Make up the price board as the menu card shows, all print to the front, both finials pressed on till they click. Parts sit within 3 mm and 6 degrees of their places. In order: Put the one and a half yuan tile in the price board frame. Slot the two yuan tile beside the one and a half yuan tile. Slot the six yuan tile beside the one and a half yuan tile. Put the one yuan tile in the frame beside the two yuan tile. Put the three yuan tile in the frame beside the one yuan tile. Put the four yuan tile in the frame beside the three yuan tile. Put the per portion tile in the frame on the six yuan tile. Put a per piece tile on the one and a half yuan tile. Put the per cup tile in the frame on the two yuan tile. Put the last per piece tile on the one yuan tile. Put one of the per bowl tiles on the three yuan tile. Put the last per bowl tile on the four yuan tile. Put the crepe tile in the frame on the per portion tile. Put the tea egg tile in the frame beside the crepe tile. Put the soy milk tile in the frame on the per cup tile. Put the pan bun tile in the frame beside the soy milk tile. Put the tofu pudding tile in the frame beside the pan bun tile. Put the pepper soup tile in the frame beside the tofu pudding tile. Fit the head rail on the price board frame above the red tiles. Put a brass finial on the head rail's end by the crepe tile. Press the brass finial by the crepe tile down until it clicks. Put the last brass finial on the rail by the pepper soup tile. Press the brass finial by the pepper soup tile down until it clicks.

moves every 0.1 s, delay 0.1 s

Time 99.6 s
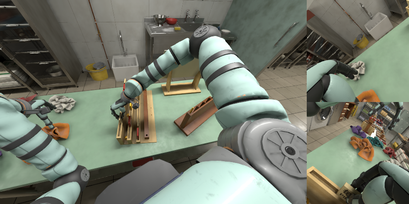C550 R461617319501598479400500492005t513529605i521546606m505547606e541529334 L403592303500600499548499412081t513510603i518411604m503410605e439607252 E471546

Rt501510497i499495498m500497498
R500494498t501515495i498493497m500496497
R502488499500499500500t501515495i498493497m500495497
R512486501501494501500t501514495
R523486502500487501500
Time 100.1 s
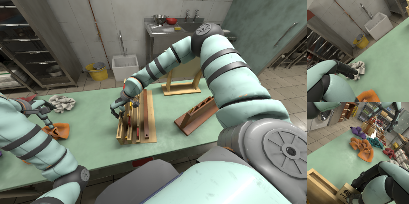C550 R462614319502598479400500490003t513530605i520546606m505547605e542528334 L403592303500600499548499412081t513510603i518411604m503410605e439607252 E471546

R536486504500480500500m499494497
R546487506500475500500
R550487506499472500500
R551486506499470500500
R551486506499470499500
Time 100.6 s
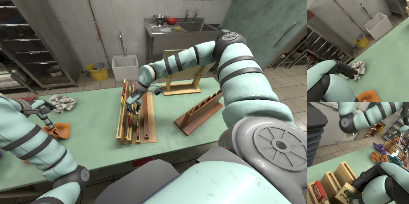C550 R487606323509598483417498445003t512530605i520546606m505547605e566533333 L403592303500600499548499412081t513510603i518411604m503410605e439607252 E471546

R551487506499470499500
R551487506499470499500
R552487506499470499500
R552487506499470498500
R552487506499470498500
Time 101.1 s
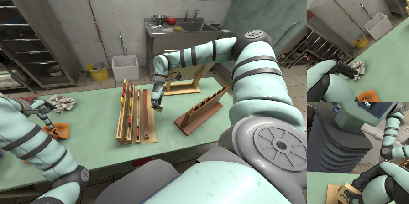C550 R516600328517598490459497409003t512530605i520546606m505547605e577529329 L403592303500600499548499412081t513510603i518411604m503410605e439607252 E471546

R552488506499470498500
R552488506499470498500e511485490
R552489505500470498500
R552489505500469498500
R552490506499469498500
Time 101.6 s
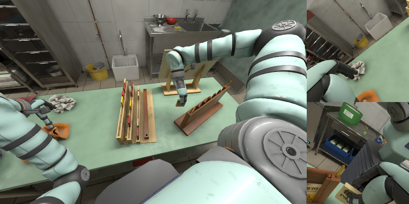C550 R545594332520598500514497401003t512531605i520546606m505547605e587522322 L403591303500600499548499412081t513510603i518411604m503410605e439607252 E471546

R552492506499470498500
R549494505500472498500
R544497505500475497500
R531502503500482497500t503513495
R517505501500489498500e508506495
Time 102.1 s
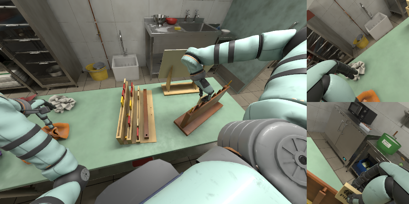C550 R568593336519598508556496417003t512531605i520546606m505547605e596520314 L402591303500600499548499412081t513510603i518411604m503410605e439607252 E471546

R507503500
hold
hold
hold
hold
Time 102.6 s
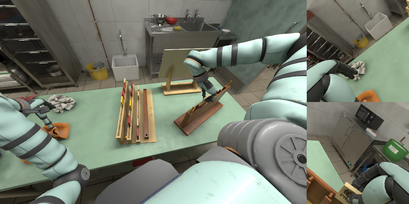C550 R571594336520598509561495421003t513530604i520546606m505547605e599521312 L403591303500600499548499412081t513510603i518411604m503410605e439607252 E471546

R500498499
R500499499501501500500
R501502499504504500500
R501504499504504501500
R500505498502502501500
